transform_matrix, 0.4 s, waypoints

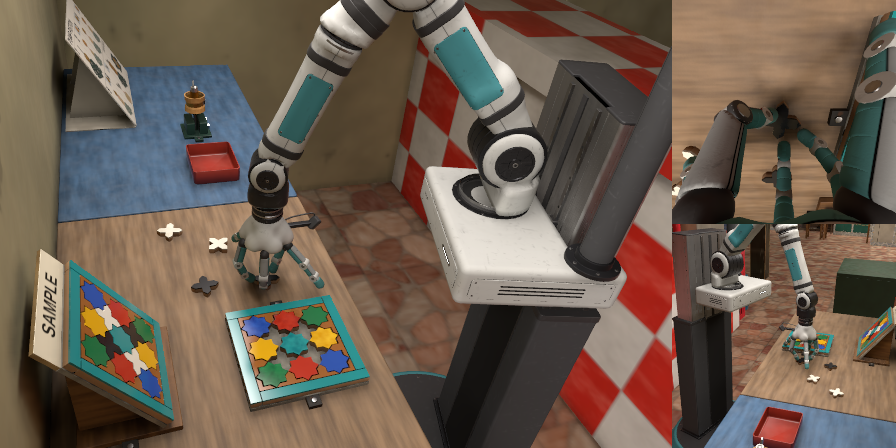R 479 -15 29, 0 0 -100, 60 80 0, 37, tips 0 -26 147, 112 -36 129, 15 21 147, -16 22 147, -113 -36 129. Base. Camera 463 877 814, -11 -80 -58, -99 6 10
matrix: -0.797 0.605 0.000 0.479 0.605 0.797 -0.001 -0.015 0.000 0.000 -1.000 0.029; gripper: 0.037; thumb: 0.000 -0.026 0.147; index: 0.112 -0.036 0.129; middle: 0.015 0.021 0.147; ring: -0.016 0.022 0.147; little: -0.113 -0.036 0.129
base: 0.000 0.000 0.000

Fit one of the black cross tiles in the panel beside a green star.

matrix: -0.787 0.617 0.000 0.478 0.617 0.787 -0.001 -0.015 0.000 -0.001 -1.000 0.024; gripper: 0.011; thumb: 0.000 -0.017 0.147; middle: 0.012 0.016 0.147; ring: -0.011 0.016 0.146
